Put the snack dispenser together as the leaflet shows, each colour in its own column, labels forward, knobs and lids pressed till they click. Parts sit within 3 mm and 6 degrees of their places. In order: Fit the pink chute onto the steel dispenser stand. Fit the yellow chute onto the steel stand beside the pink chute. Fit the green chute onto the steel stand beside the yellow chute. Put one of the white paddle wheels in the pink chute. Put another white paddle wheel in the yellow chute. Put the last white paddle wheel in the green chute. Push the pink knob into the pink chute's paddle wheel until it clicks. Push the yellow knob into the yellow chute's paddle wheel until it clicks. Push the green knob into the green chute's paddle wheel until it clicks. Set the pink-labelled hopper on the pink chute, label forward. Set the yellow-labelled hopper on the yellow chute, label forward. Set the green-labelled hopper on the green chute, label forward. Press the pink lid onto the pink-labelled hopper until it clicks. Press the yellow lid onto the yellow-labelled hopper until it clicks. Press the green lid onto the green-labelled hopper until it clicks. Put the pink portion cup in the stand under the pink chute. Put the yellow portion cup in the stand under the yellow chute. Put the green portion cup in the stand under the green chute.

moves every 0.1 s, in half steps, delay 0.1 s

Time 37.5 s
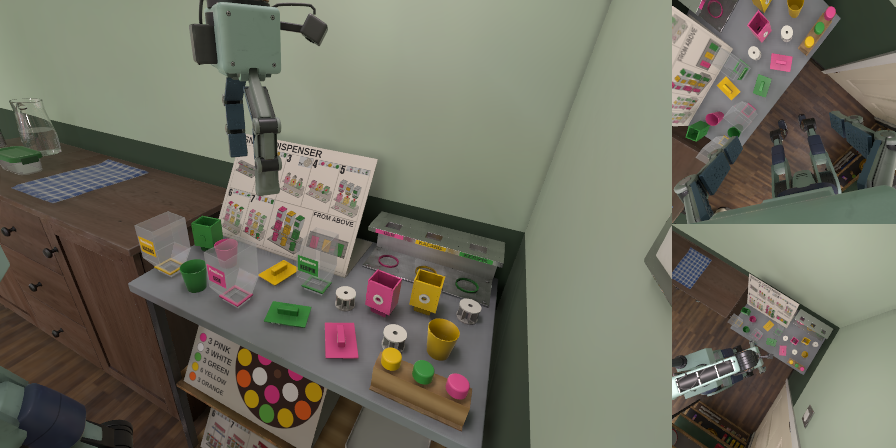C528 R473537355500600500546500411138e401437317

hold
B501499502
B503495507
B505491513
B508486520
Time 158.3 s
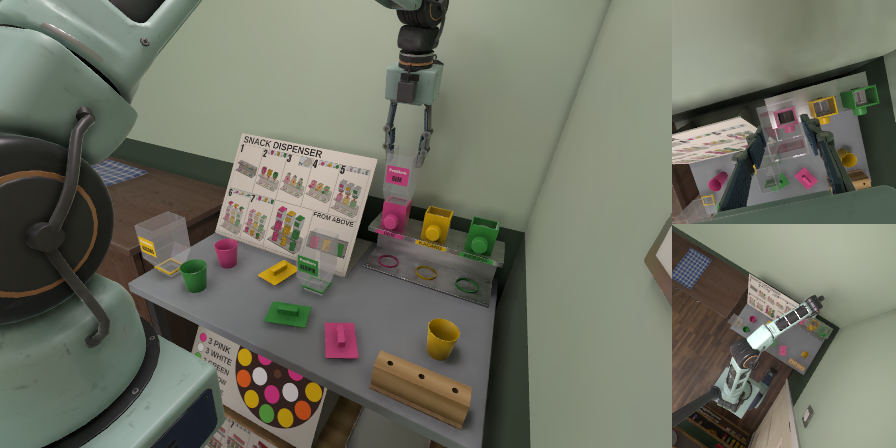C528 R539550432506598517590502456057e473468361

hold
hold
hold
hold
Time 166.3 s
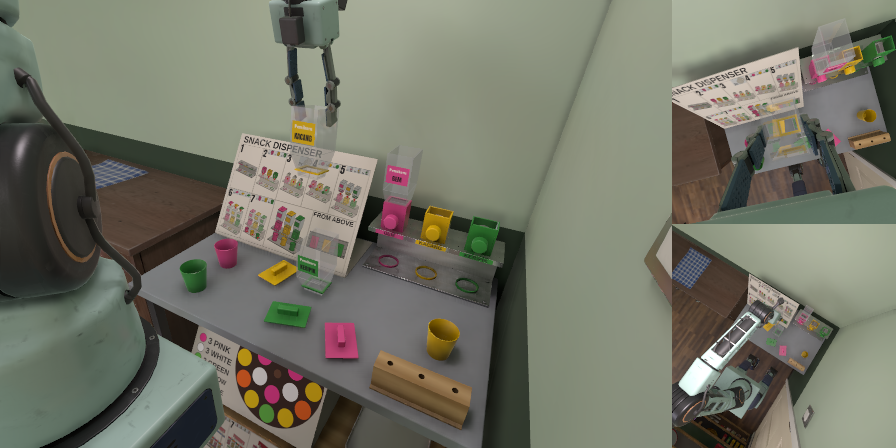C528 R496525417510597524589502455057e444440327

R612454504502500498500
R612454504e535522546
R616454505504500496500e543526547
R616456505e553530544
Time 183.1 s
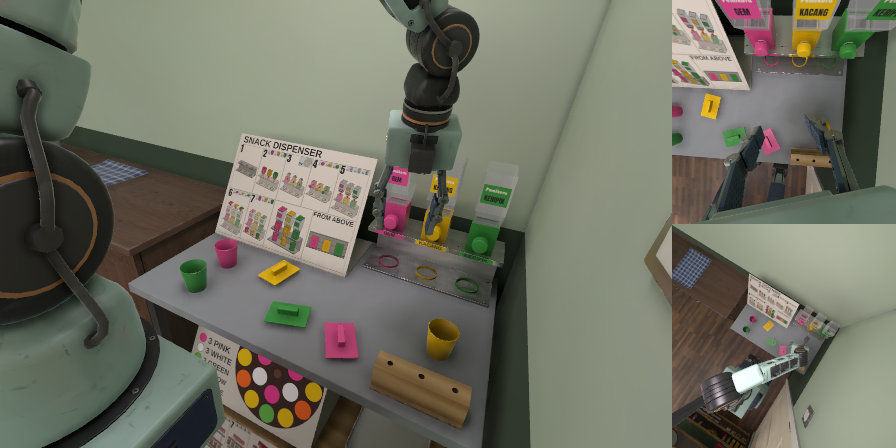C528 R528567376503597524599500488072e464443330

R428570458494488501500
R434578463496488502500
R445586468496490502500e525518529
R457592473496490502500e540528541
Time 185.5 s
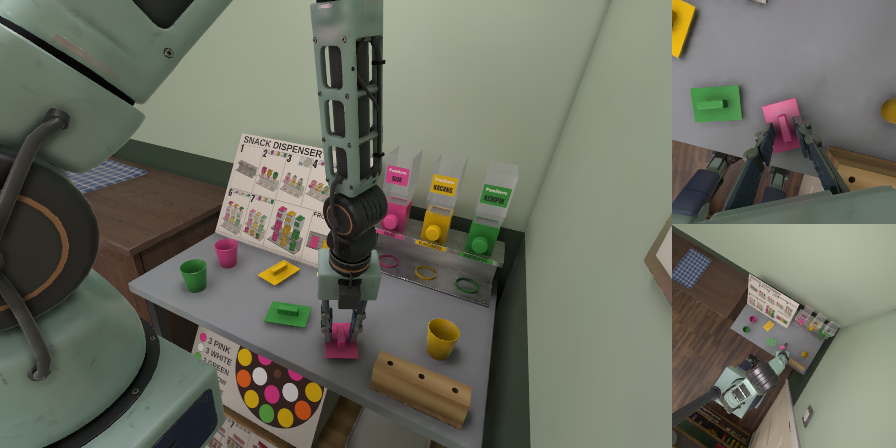C528 R508616366498598519600501505030e492462341

hold
hold
hold
hold
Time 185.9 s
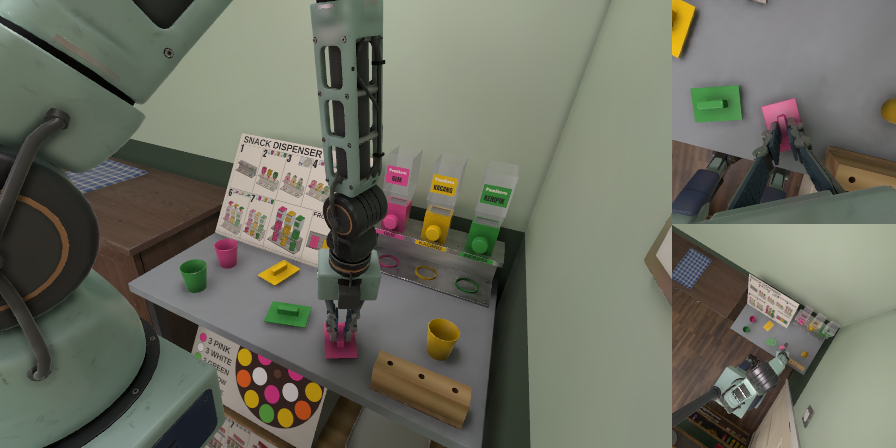C528 R508616366498598518600501505013e492462342

R500496500
R502480500
R502460502500502500500
R502432504500504500500
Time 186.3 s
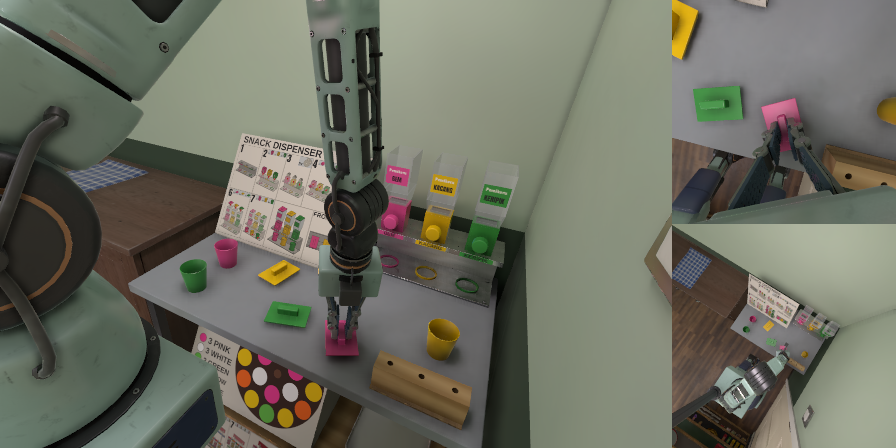C528 R508612366498598519600501505013e488459341

R501410506500506500500
R501398510500508500500
R502396516500510500500
R508396523500510500500
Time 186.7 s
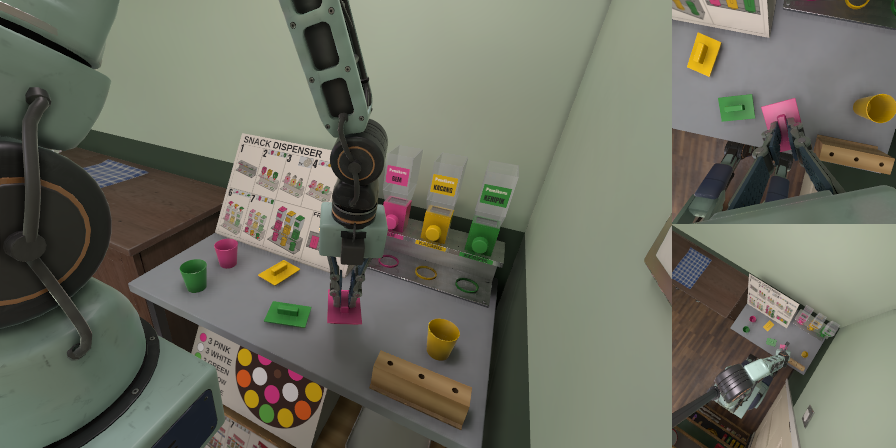C528 R508591368499598519600501499013e468447336

R509398529500510500500
R512400538500510502500
R515402548500510502500
R520408557500512500500
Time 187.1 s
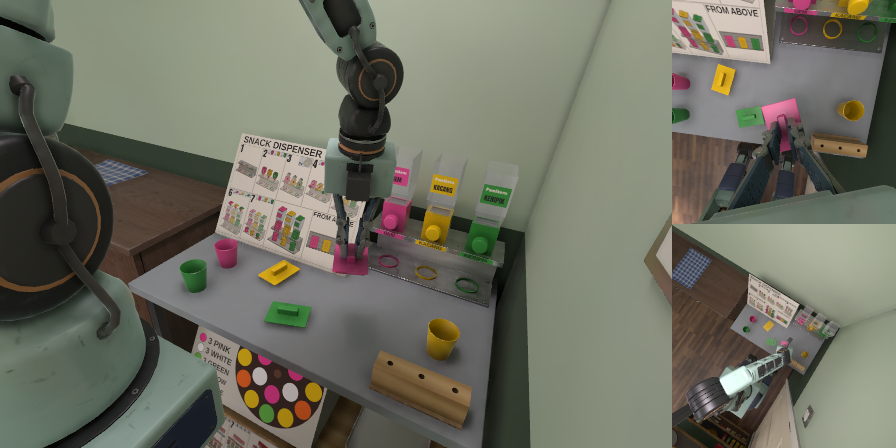C528 R510569375500598519600501492013e457441327

R525412565500512500500e478496502
R529420570500512500500
R532426574500512500500
R536430576500512500500
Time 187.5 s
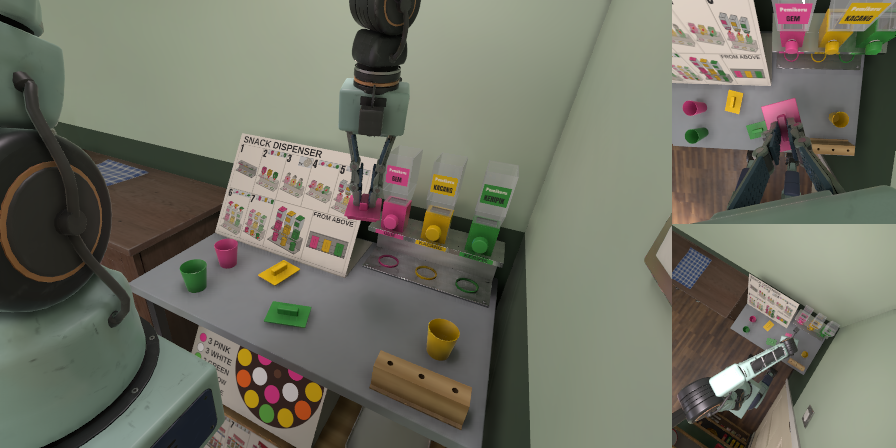C528 R516551389502598517598501482013e454441329

R540432579502512500500
R541438581502512500500
R543440581502512500500
R547444584502512500500
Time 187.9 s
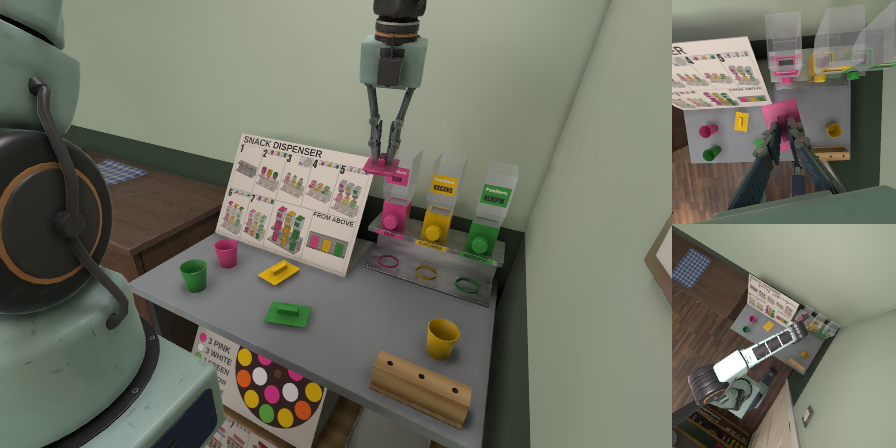C528 R525537406503599517596502473013e457447340

R547450584502512500500e531548566
R549458588502514498500
R548470592502514498500
R543500581502514500500
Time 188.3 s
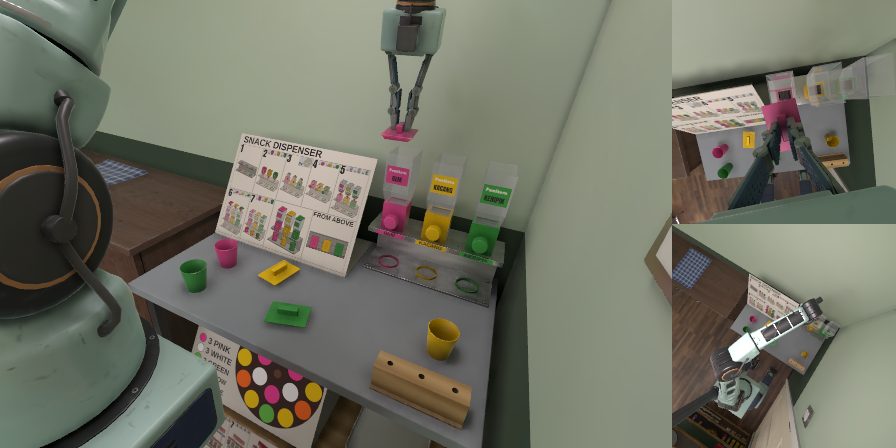C528 R536527426505599516592501462013e465459355

R539530567502514500500
R523544543504510500500
R510540519504506498500
R502522504502502498500
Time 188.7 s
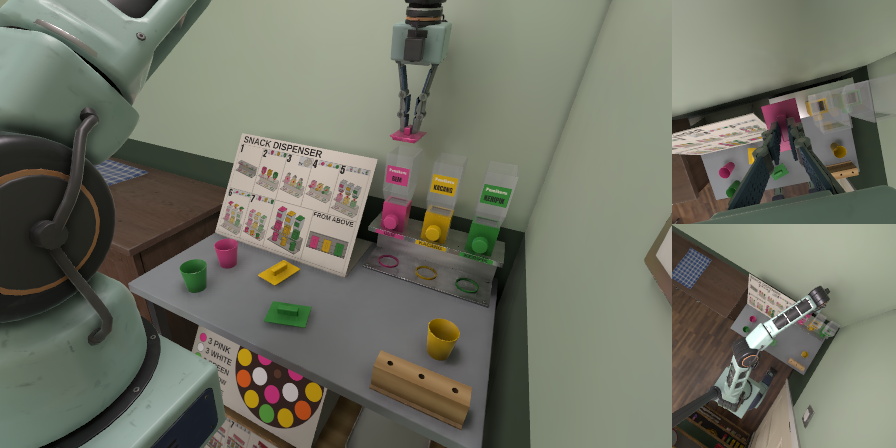C528 R540535434506598516590502456013e472469362

hold
hold
hold
R500502500
R500504498
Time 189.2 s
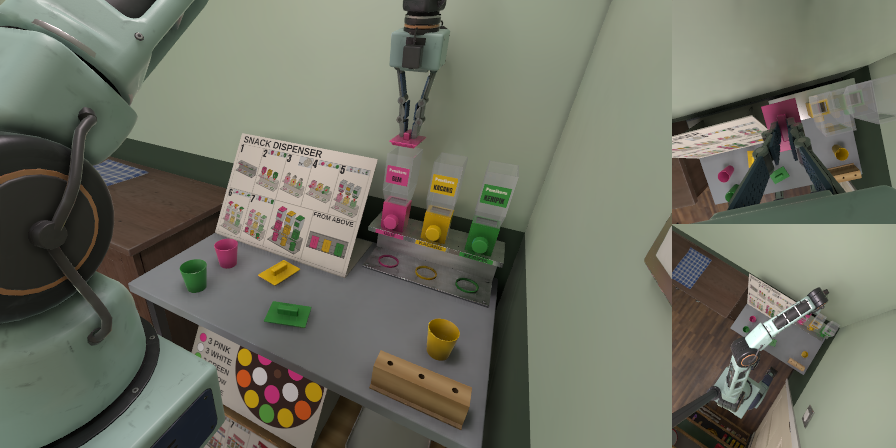C528 R540536434507598517590501456013e472469362

R498506498
R498508496
R498508496
R498508496
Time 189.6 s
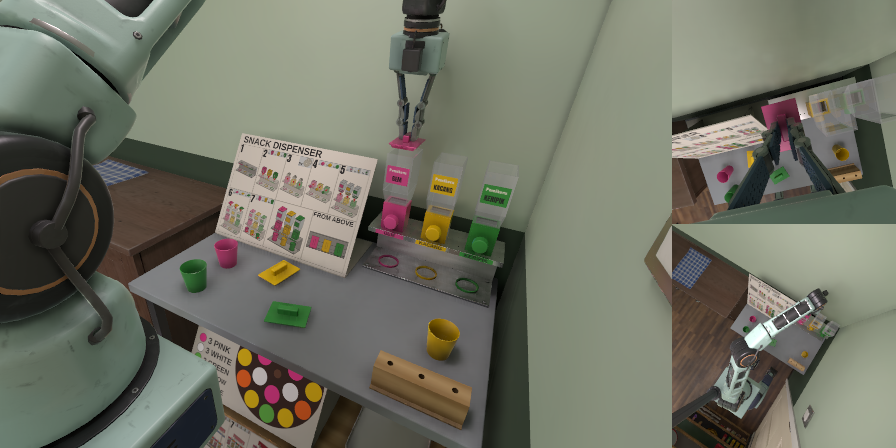C528 R540537433506598517590502456013e471468362

R496508496
R498510498498500500500
R500510500
R500510500
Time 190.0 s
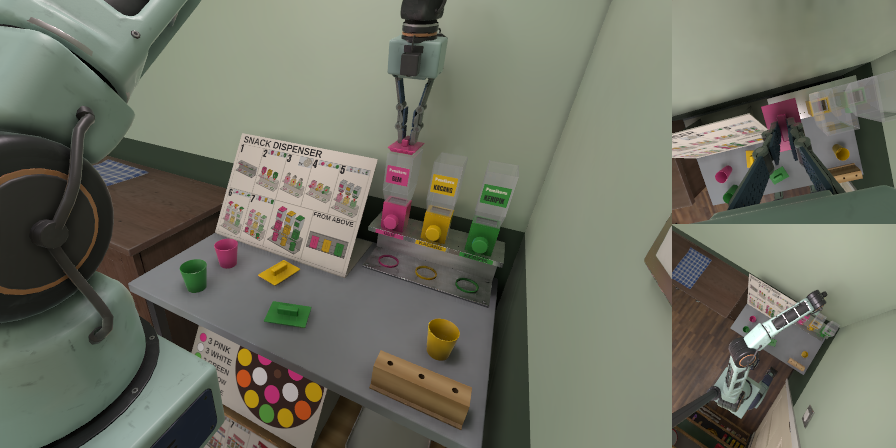C528 R539539432507599516590501456013e471469362

R500512500
R500510500
R500512500
R500512500
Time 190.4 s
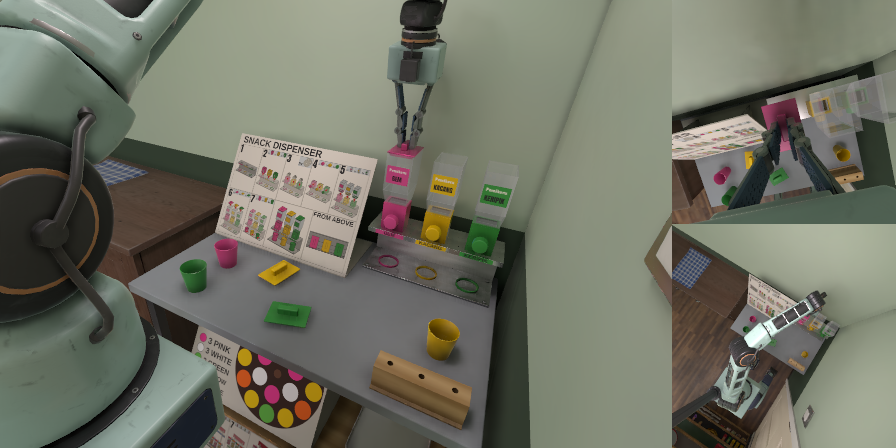C528 R539541432507599516590501456013e470469362

R500516500
R500520500
R500524500
R500528500
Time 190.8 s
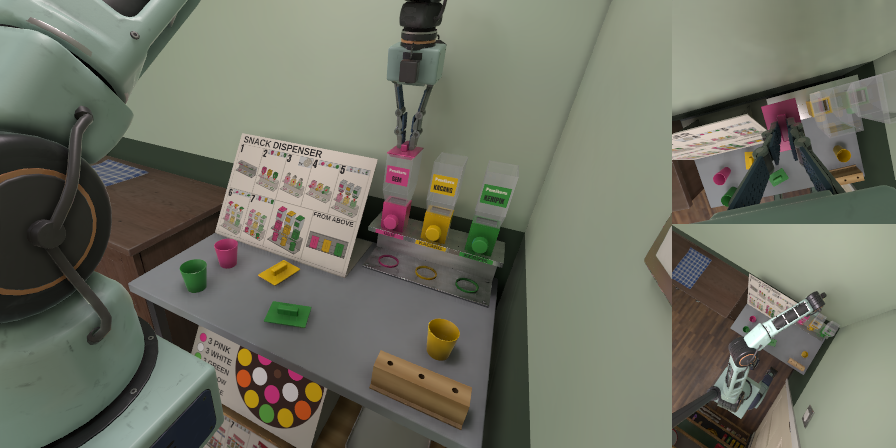C528 R539542432507598516590501456013e470469362

R502502502
hold
hold
R498502498
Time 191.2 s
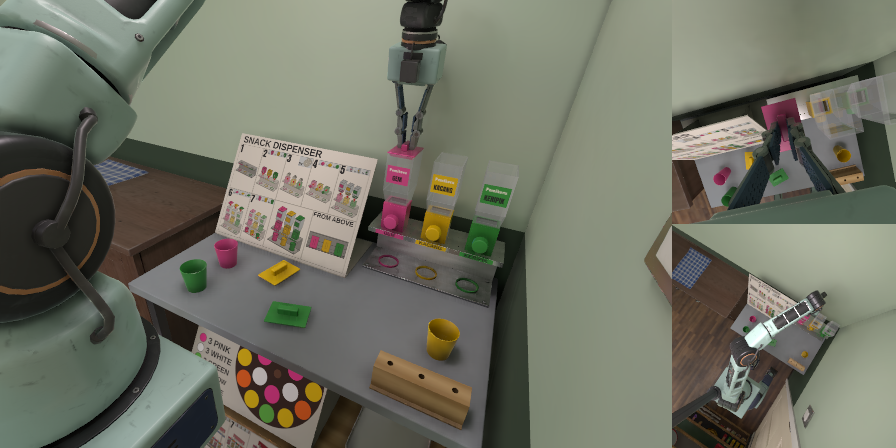C528 R540542433507598516590501456013e471469362

hold
hold
R500502498500500502515
hold
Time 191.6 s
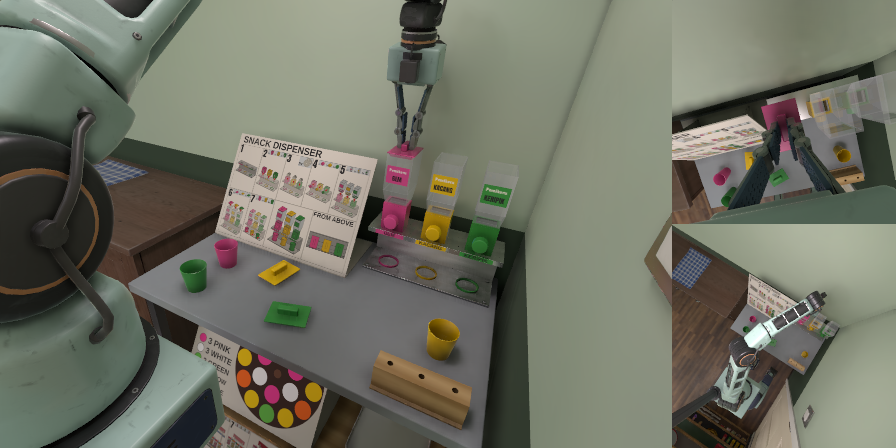C528 R539542433506598516590501456014e471469362

hold
R500500500
hold
hold
R500474500500500498506
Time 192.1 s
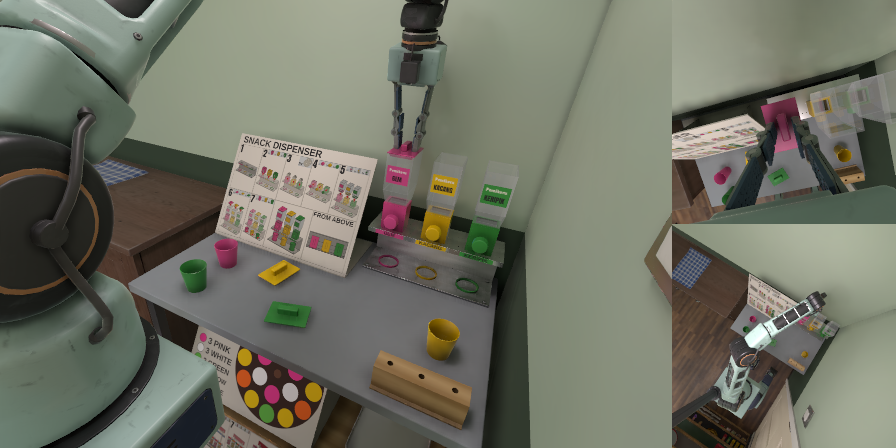C528 R539542432506599516590502456028e471469362

R492448497
R463438490502504498500
R432450482504506496500
R404488477506508497500
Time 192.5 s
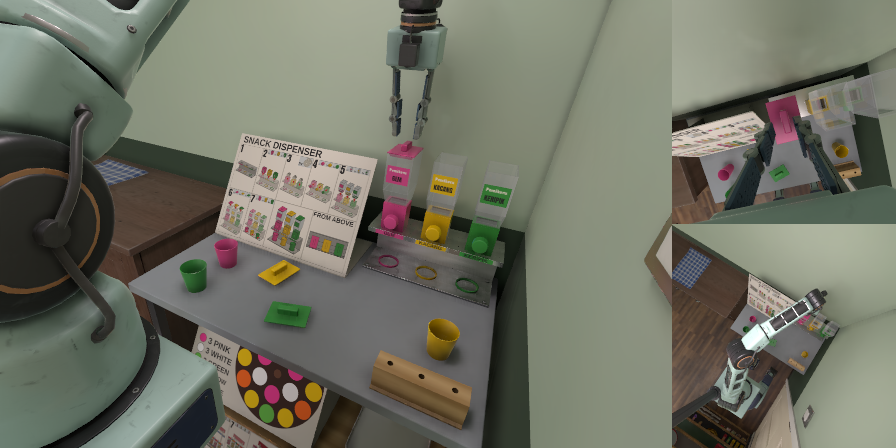C528 R535532431508598517589501454034e463461357

R390526472504508496500
R386546471504506498500
R386550473504506498500e423462449
R386552471502508498500
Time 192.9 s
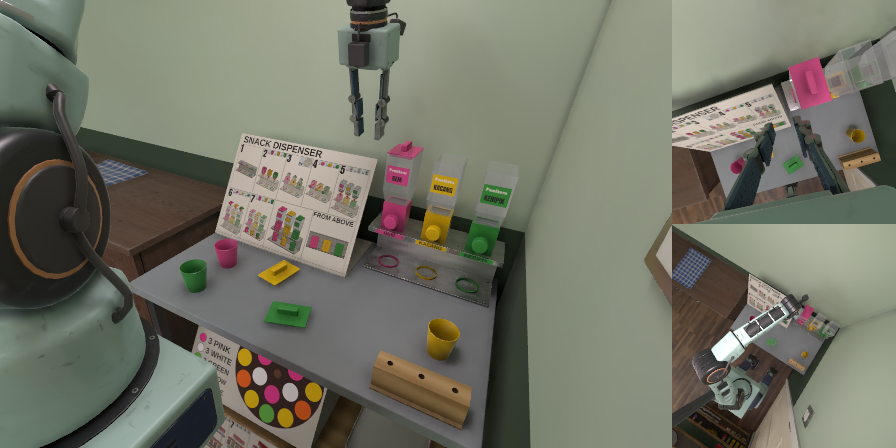C528 R511538425511597522587501450034e445449344

R384554471502508498500
R386554471502506496500
R392556474504506496500
R404572477504506498500
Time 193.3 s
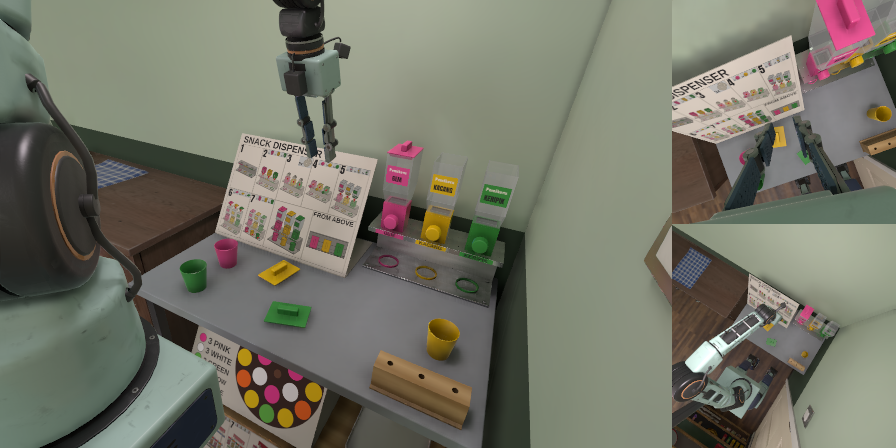C528 R483551418515596524584500445034e433444334

R422592481504506498500
R441608487502506498500
R459616491502506498500
R477624493502504498500
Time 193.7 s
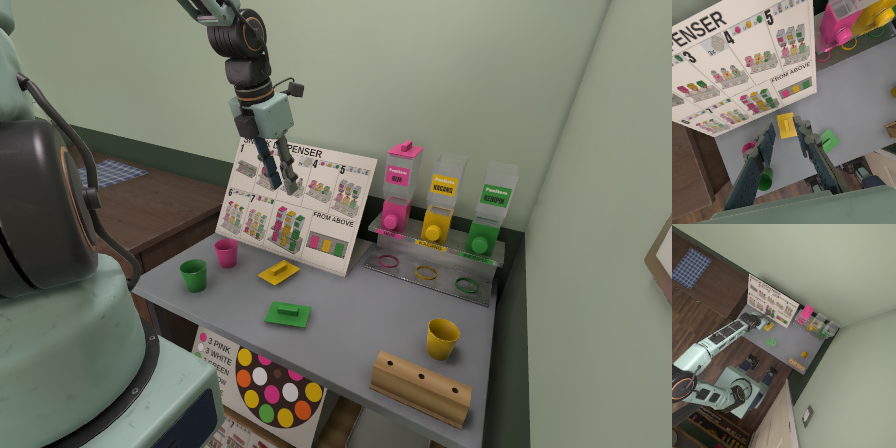C528 R471570415518595526581500442034e426449339

R490624497504504500500
R498618498504504500500
R502608500
R500584500502502500500
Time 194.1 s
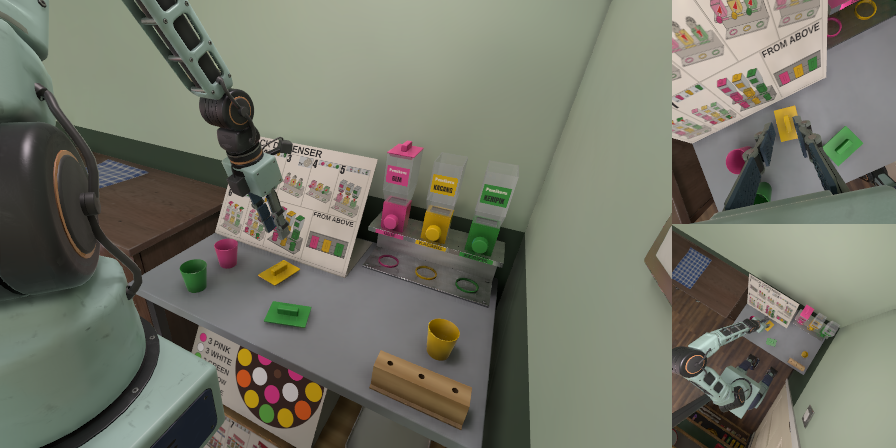C528 R468597414520594527579501439034e431459355

R500556502
R500526500
R500508500
R500500500
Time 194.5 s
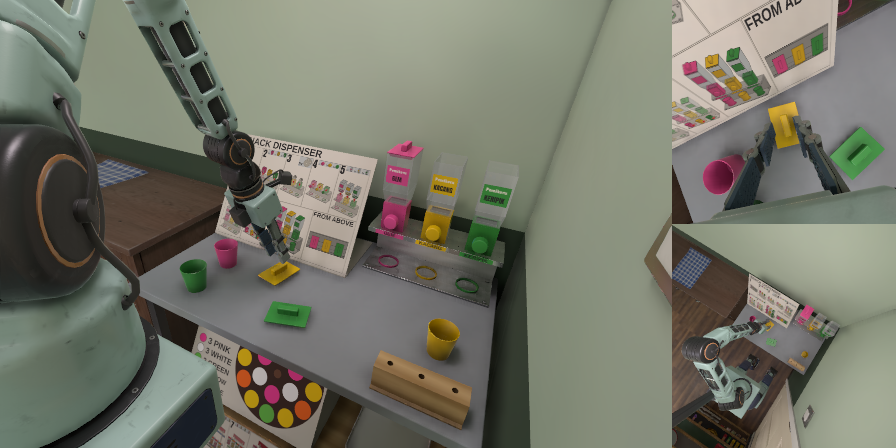C528 R468607414520594528578501438034e435463360

hold
R500502502
R500510500
R500522498
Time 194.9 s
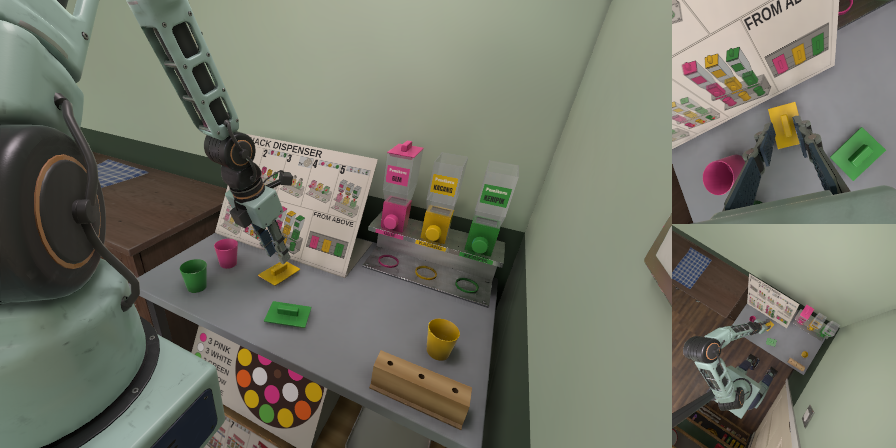C528 R468608414520594528579502438034e435464361

R500538500
R502546504
R502536502
R502518502
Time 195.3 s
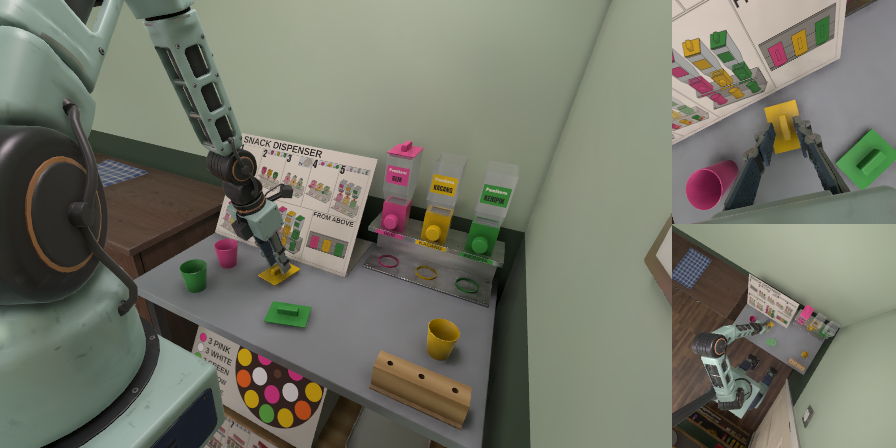C528 R469616415520594528579501438034e439469366

R500506502
hold
hold
R500502498498500500466
hold
